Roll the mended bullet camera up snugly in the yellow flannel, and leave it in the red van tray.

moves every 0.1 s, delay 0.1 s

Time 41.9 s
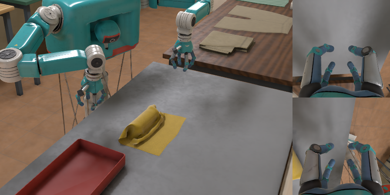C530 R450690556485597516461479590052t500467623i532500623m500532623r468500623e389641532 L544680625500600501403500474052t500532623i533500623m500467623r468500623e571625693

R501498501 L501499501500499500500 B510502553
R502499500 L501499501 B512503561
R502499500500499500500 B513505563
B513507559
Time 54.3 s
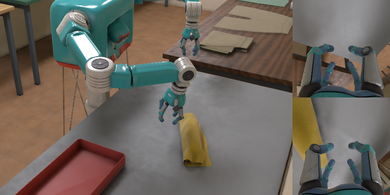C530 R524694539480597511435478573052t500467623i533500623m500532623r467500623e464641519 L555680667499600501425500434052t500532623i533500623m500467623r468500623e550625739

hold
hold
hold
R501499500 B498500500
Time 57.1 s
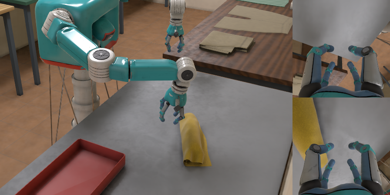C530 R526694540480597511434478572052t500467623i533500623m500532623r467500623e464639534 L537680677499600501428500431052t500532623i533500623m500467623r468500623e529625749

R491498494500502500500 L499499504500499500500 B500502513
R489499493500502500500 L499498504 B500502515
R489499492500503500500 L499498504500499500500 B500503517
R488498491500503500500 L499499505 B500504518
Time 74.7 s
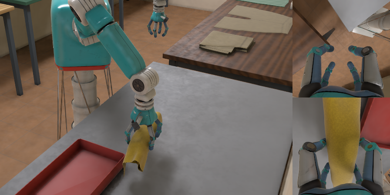C530 R495686488500600500453500588081t500451623i547500623m500545623r450500623e454585525 L517681728499600500468499405052t500532623i533500623m500467623r468500623e474625786

R449498467500506500500
R449498467500506500500
R449498467500506500500
R449499467500506501500
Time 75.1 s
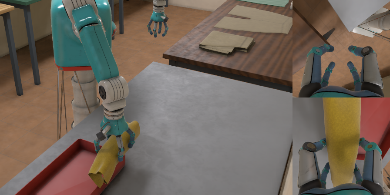C530 R473686474501600500462500592081t500451623i547500623m500545623r450500623e449585524 L517680728499600500468499405052t500532623i533500623m500467623r468500623e474625786

R451501469500505501500
R456504472500505500500
R469514480
R482525489500502500500
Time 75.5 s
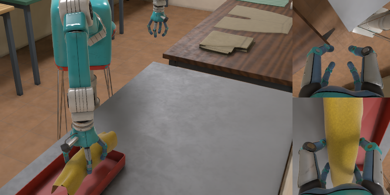C530 R455689463501600500468500595081t500451623i547500623m500545623r450500623e448591520 L517680728499600500468499405052t500532623i533500623m500467623r468500623e474624786

R490530497
R491528502
R487521506
R483515508e508507498
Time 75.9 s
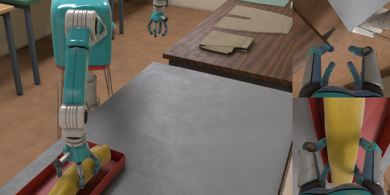C530 R450701463500600500469500595081t500451623i547500623m500545623r450500623e452599517 L517680728499600500468499405052t500532623i533500623m500467623r468500623e474625786

R482512509e508505498
R484511508e506506498
R489509505e505507498
R491508504
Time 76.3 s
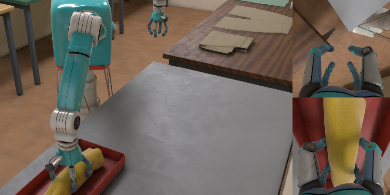C530 R444707467500600500469500595081t500451623i547500623m500545623r450500623e455602516 L517681728499600500468499405052t500532623i533500623m500467623r468500623e474625786

hold
R498500501
hold
hold
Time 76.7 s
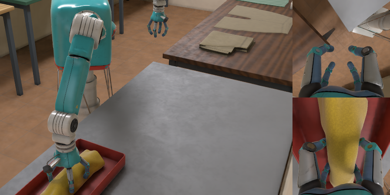C530 R443708467500600500469500595081t500451623i547500623m500545623r450500623e455603516 L517680728499600500468499405052t500532623i533500623m500467623r468500623e474625786

hold
R500498500
R501498500
R501499500
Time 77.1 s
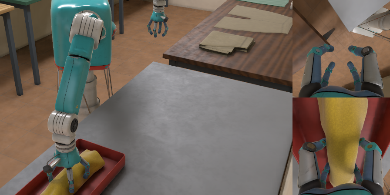C530 R443708467500600500469500595081t500451623i547500623m500545623r450500623e455602516 L517680728499600500468500405052t500532623i533500623m500467623r468500623e474625786

hold
hold
hold
R500500501t500510500i484500499m500486499r516500499
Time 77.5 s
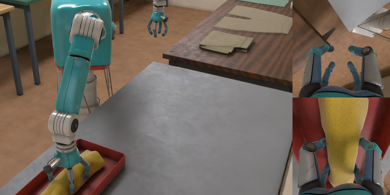C530 R443709467500600500469500595081t500451623i547500623m500545623r450500623e455603516 L517680728499600500468499405052t500532623i533500623m500467623r468500623e474625786

R500501501t500500501i497500501m500499501r504500501
R500501500t500489501i512500501m500513501r490500501
R500501500t500487500i517500500m500518500r486500500
Rt500485499i518500499m500519499r485500499
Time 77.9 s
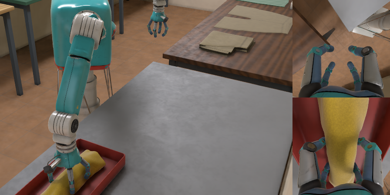C530 R443709467500600500469500595099t500443624i555500624m500555624r444500624e456603516 L517681728499600500468499405052t500532623i533500623m500467623r468500623e474625786

R500496500t500492499i510500499m500510499r492500499
R499481500
R499465500t500501500e490474509
R498455497t500501500m500499500
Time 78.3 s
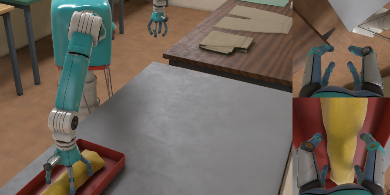C530 R443702467500600500469500595116t500435623i565500623m500565623r436500623e453597518 L517680728499600500468500405052t500532623i533500623m500467623r468500623e474625786

R496454491
R492458481
R488463473i499500500
R486469469
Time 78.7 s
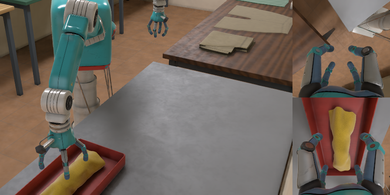C530 R440684460500600500469500595115t500436623i565500623m500564623r436500623e451592520 L517680728499600500468499405052t500532623i533500623m500467623r468500623e474625786

R486474469e511526488
R489479473e514531487
R492484479
R496491489
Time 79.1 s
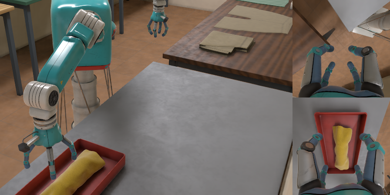C530 R435675448500600500469500595115t500436623i564500623m500564623r436500623e455603515 L517680728499600500468499405052t500532623i533500623m500467623r468500623e474624786

hold
R499499500
hold
hold
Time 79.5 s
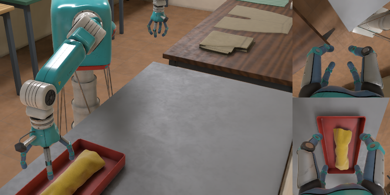C530 R434674447500600500469500595115t500436623i564500623m500564623r436500623e455605515 L517681728499600500468499405052t500532623i533500623m500467623r468500623e474624786

hold
hold
hold
hold
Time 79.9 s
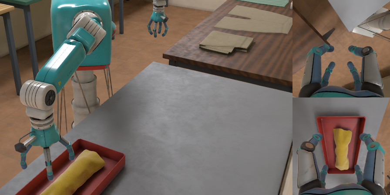C530 R434674447500600500469500595115t500436623i564500623m500564623r436500623e455605515 L517680728499600500468499405052t500532623i533500623m500467623r468500623e474624786

hold
hold
hold
hold
